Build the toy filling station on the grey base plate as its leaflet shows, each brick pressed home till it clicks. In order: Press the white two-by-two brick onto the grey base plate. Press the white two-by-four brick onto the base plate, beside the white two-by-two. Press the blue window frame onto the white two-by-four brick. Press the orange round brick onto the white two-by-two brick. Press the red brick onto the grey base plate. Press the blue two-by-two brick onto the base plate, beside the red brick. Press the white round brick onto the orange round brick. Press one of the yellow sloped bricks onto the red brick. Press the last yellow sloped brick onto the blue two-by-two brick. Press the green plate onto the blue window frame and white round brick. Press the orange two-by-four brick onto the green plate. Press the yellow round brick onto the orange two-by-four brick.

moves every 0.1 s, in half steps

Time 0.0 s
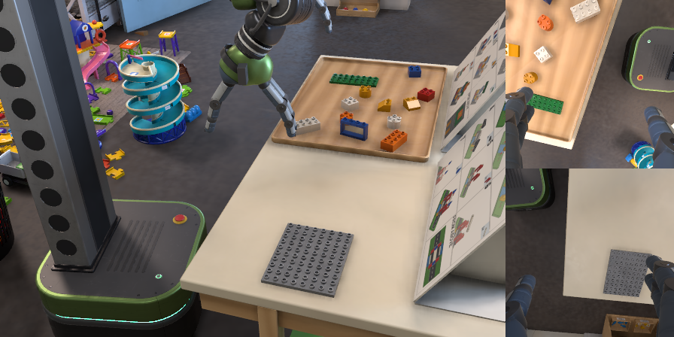C534 R491630479500600500599500486126t500425646i512574647m488574647e438549520 L520630598500600500401500514126t500575645i512426647m488426647e466539630

R498498503 L496498502
hold
hold
L498496503
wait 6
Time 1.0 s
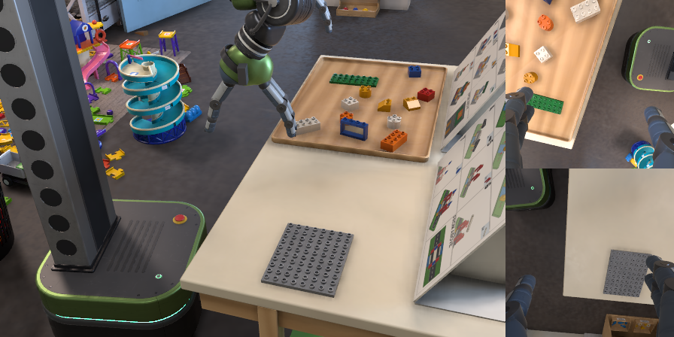C534 R491630479500600500599500486126t500425646i512574647m488574647e438549520 L520630598500600500401500514126t500575645i512426647m488426647e466539630

B504499500
B513497500
B525494500
B534493500
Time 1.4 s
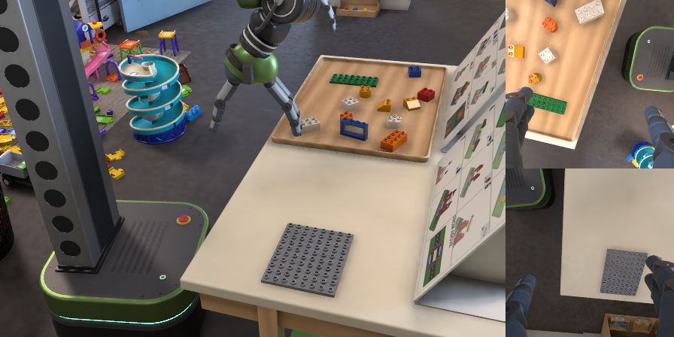C534 R495629477501600500599499486126t500425646i512574647m488574647e443548518 L524629596500600500401500514126t500575645i512426647m488426647e472538628

B536492501
B532493501
B523495500
B510498500
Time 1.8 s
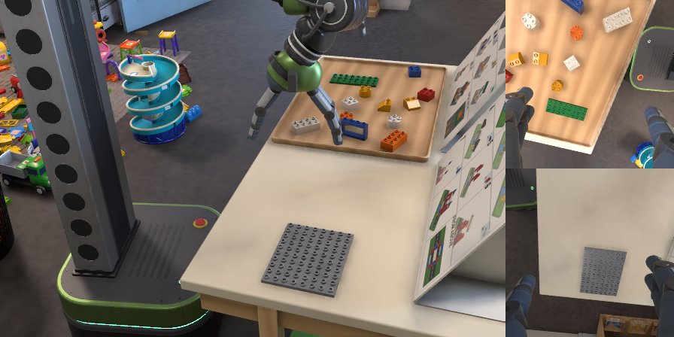C534 R511631472499600500599501487126t500425646i512574647m488574647e456549514 L541631590499600500401499513126t500575645i512426647m488426647e485538623

hold
hold
hold
hold
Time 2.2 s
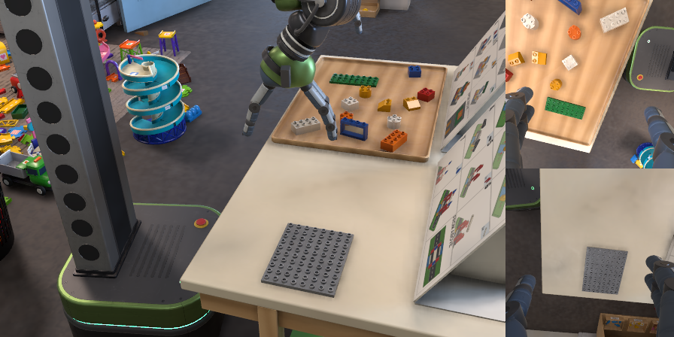C534 R508629473501600500599499487126t500425646i512574647m488574647e455549514 L537629592500600500401500513126t500575645i512426647m488426647e484539624

hold
hold
hold
R492494504
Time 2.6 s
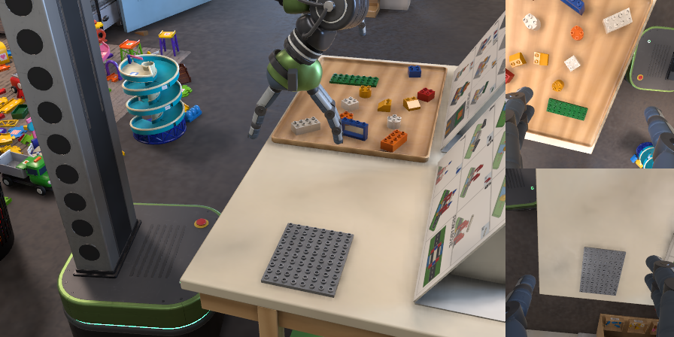C534 R511631472500600500599500487126t500425646i512574647m488574647e457548513 L540630591499600500401499513126t500575645i512426647m488426647e485538623

hold
hold
hold
hold
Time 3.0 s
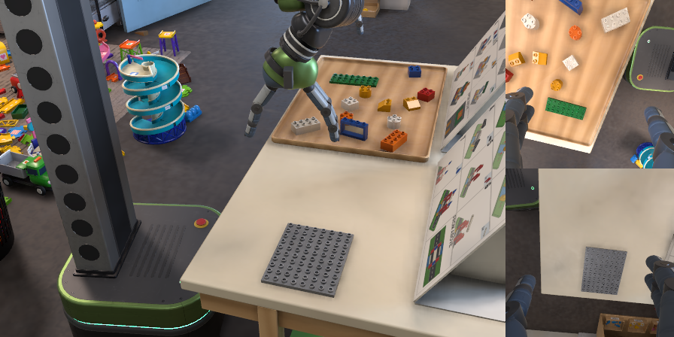C534 R509630472500600500599500487126t500425646i512574647m488574647e456549514 L538630591500600500401500513126t500575645i512426647m488426647e484539623

R530490510489514477500t500503500i500497500m500497500 L489514519500498503500
R556480525479530458500t500512500i500489500m500489500 L476528540502494504500
R565472564482552447500i500488500m500488500 L461542558503492507500
R558466601491568451500t500511499i500489499m500489499 L452548569504490508500
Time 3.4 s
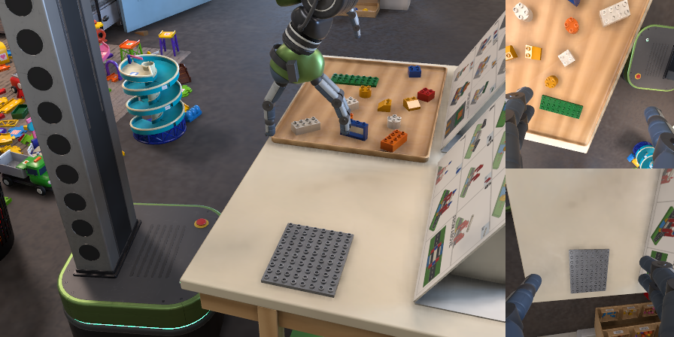C534 R517628475517598491595482474113t500435646i512564647m488564647e450554519 L536634596498600501401498511126t500575645i512426647m488426647e482541626

R552470626507578466500t500510499i500490499m500490499 L444554578505488511500
R551478638522582479500t500511500i500489500m500489500 L439560581505488511500
R553484642530584490500t500512500i500488500m500488500 L433564582505486514500
R553488642534584495500t500513498i500487498m500487498 L427566583505486514500
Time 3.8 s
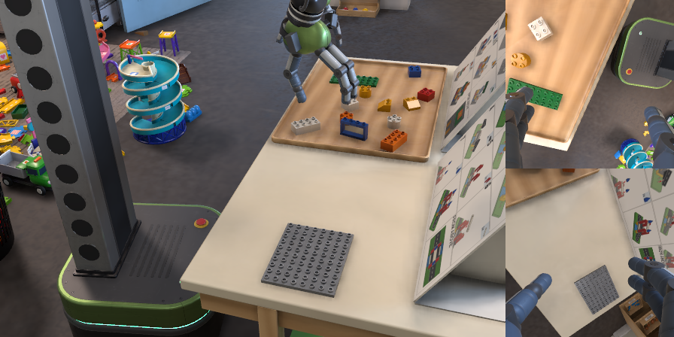C534 R526624496527595487570471434087t500447646i512551647m488551647e445558527 L526644609491600503400491504126t500575645i512426647m488426647e478547632

R552492644534584505500t500512494i500488494m500488494 L416566585505484516500
R545496646535586513500t500513488i500487488m500487488 L408564586505484516500
R530500650533588526500t500513486i500488486m500488486 L399562585505484516500
R515504654530588534500t500512490i500489490m500489490 L393562583504484515500
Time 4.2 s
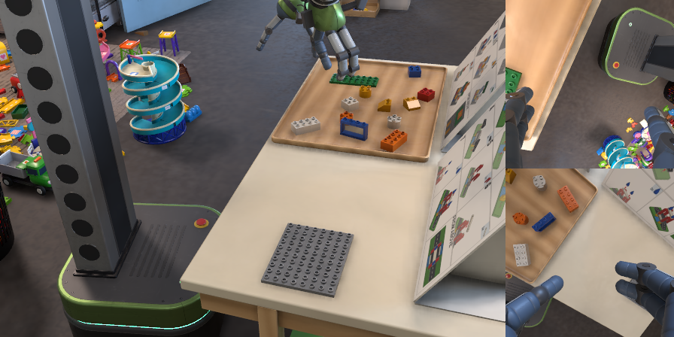C534 R534624520516598493530488405053t500464635i512534636m488534636e447558531 L512655622482598505402482495126t500575645i512426647m488426647e471553639

R516504652523588529500t500505498i500497499m500497499 L386560578504484515500
R522504650515588521500t500500498i500499498m500499498 L381556572504482518500
R533504645509590511500t500504498i500497498m500497498 L377552567504482518500
R541504641505590504500t500513493i500490495m500490495 L375548560504482518500
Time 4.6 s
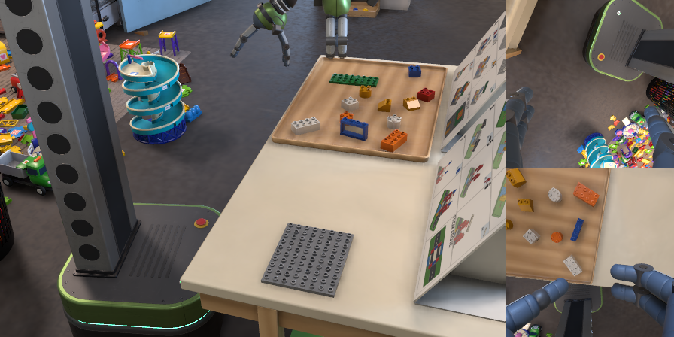C534 R537625544500600499482499402043t500469630i512529631m488529631e448558538 L493664635472596505405473485126t500575645i512426647m488426647e462558646

R548504638503590500500t500502499i500499499m500499499 L374544554503484517500
R549506637501590498500 L374540547503484517500
R549508634501588498500 L375534540501484516500
R548510628501582496500t500497501i500502501m500502501 L378530532501484516500
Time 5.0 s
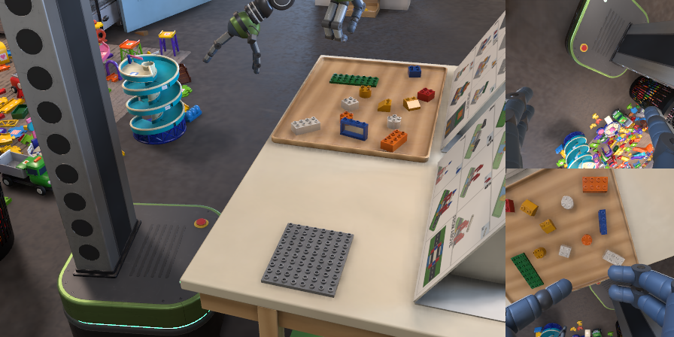C534 R545626567498600500436498423038t500472629i512527630m488527630e449558546 L473672643462593503410464475126t500575645i512426647m488426647e451562650

R541508607501568496500 L381526525501486516500
R530506581501552496500 L387522519502488514500
R516506549 L393518514501488513500
R505508524501516498500 L403514508501488513500
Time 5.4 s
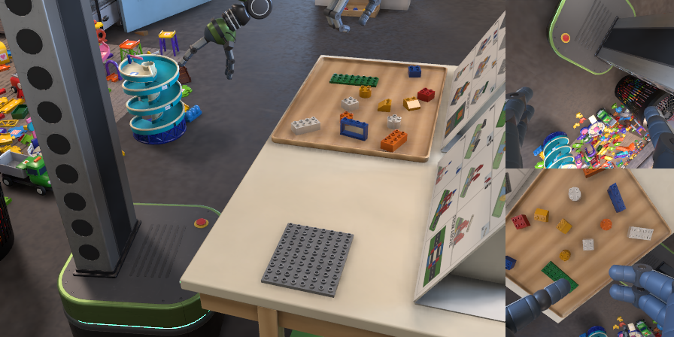C534 R551627582499600500414499448040t500471629i512528631m488528631e453555553 L454676647455589500415457468126t500575645i512426647m488426647e441565652

R501506506 L412510505500490510500
L424506502500492510500
R498502499 L448504500501494506500
L473502500
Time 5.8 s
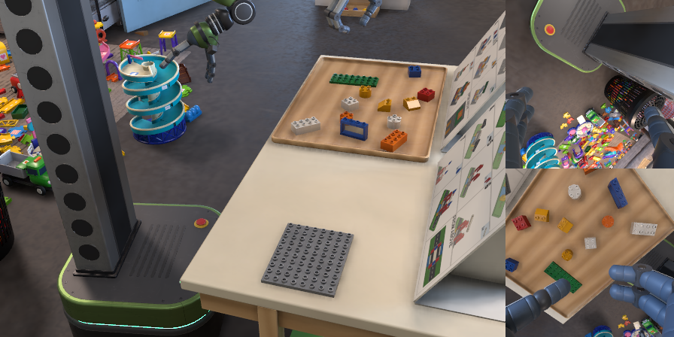C534 R551628583500600500413500451040t500471629i512528631m488528631e454555553 L441677647450586497420452464126t500575645i512426647m488426647e435566653

L490500500
hold
hold
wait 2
R497498498 L496498499
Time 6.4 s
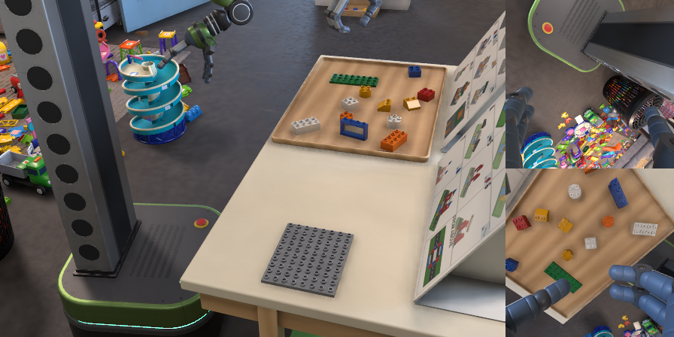C534 R551628583500600500413500451040t500471629i512528631m488528631e454555553 L440677647449586497420452463126t500575645i512426647m488426647e434566653

R494496498
hold
hold
hold
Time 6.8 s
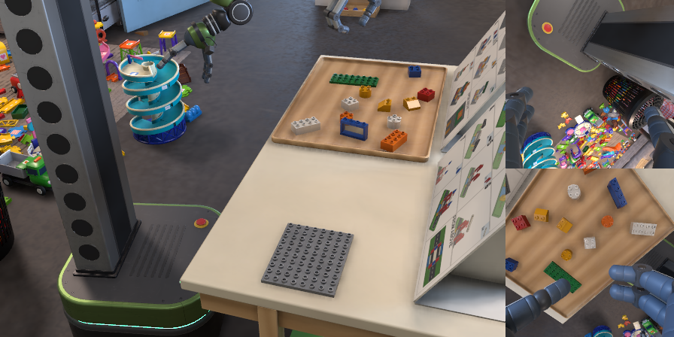C534 R551628583500600500413500451040t500471629i512528631m488528631e453555553 L439677647449586497420452463126t500575645i512426647m488426647e433566652

hold
R498502499 L498502499
R498510499e503510500 L498510499e504510501
R498522499e503524500 L498522499e504524501
R498536499e502538501 L498538499e503540500
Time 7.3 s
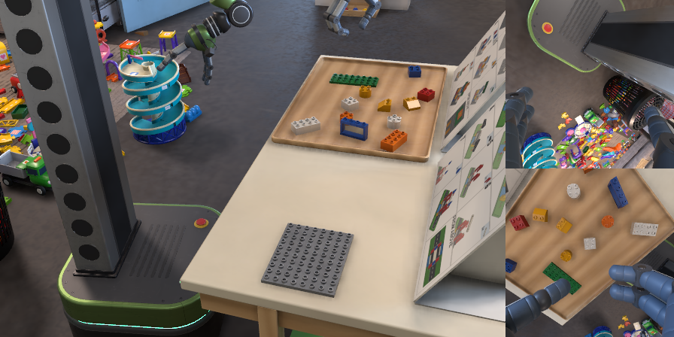C534 R551631583500600500413500451040t500471629i512528631m488528631e453556553 L439680647449586497420452463126t500575645i512426647m488426647e434567653

R498550499e503546500 L498552499e512548501
R498562499e504550501 L498564499e528550503
R498562499e504552501 L498562499e523552502
R498558499e504552501 L500556500e514552501
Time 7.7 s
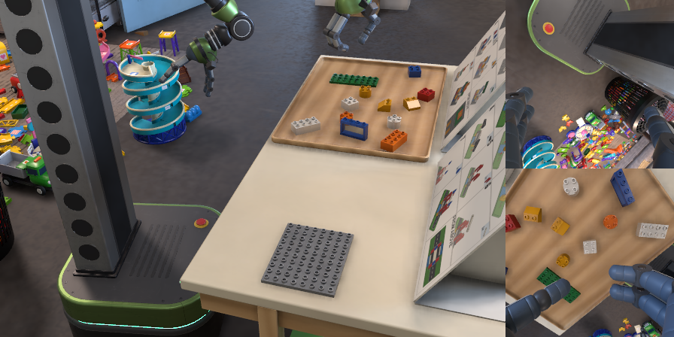C534 R551641582500600500413500451040t500471629i512528631m488528631e454564553 L440690647449586497420452463126t500575645i512426647m488426647e437575653

R497554500e502552501 L499554502e507552500
R497550500e502552501 L497550500e500554500
R497550500e502552501 L497552500e502554501
R498552499e502552501 L498552499e503554500
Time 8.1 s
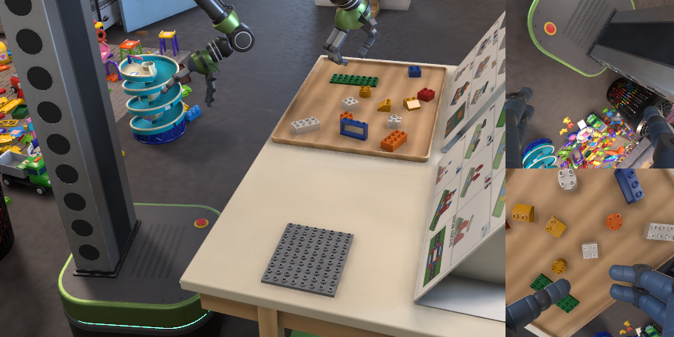C534 R551649583500600500413500451040t500471629i512528631m488528631e454573553 L439698647449586497420452463126t500575645i512426647m488426647e437584653

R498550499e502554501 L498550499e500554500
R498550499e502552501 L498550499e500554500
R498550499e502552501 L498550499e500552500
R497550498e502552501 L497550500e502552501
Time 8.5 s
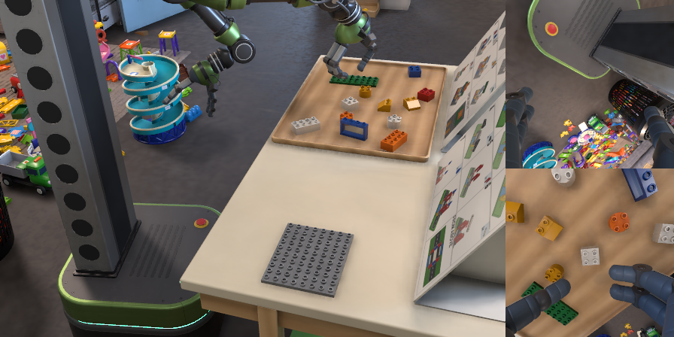C534 R551658583500600500413500451040t500471629i512528631m488528631e454582553 L439707647449586497420452463126t500575645i512426647m488426647e437592653

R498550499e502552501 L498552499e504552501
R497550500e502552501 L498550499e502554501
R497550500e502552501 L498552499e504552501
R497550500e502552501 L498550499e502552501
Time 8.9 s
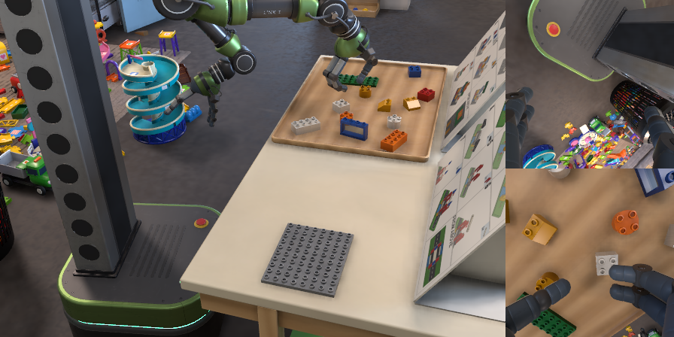C534 R551667583500600500413500451040t500471629i512528631m488528631e454590553 L439716647449586497420452463126t500575645i512426647m488426647e437601653

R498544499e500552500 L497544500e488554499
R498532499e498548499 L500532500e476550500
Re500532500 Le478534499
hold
